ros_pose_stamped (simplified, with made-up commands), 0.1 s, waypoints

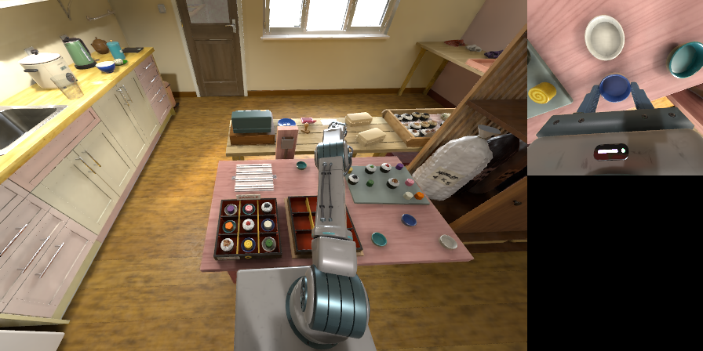R 728 -237 833, 0 1 -100, 35 94 0, 57. Base. Camera 3 145 1570, 66 -3 -75, -5 -100 0
pose: {position: {x: 0.7280, y: -0.2365, z: 0.8326}, orientation: {x: -0.180, y: -0.984, z: -0.003, w: 0.002}}
gripper: {position: 0.0570}
base: {forward: 0.0000, left: 0.0000, turn_left: 0.000}

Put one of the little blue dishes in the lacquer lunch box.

pose: {position: {x: 0.6880, y: -0.2344, z: 0.8826}, orientation: {x: -0.180, y: -0.984, z: -0.002, w: 0.001}}
gripper: {position: 0.0558}
base: {forward: -0.0001, left: 0.0000, turn_left: 0.000}
